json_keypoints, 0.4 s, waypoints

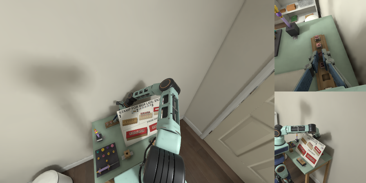R 537 94 42, -2 67 -74, 100 3 0, 14. Camera -1 101 786, 71 -31 -63, -40 -92 0
{"arm": {"points": [539.8, 13.6, 131.2, 520.2, 93.5, 42.1, 554.3, 94.6, 42.2]}}

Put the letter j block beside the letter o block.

{"arm": {"points": [525.9, 48.9, 283.9, 508.7, 128.8, 194.8, 538.0, 129.8, 194.9]}}
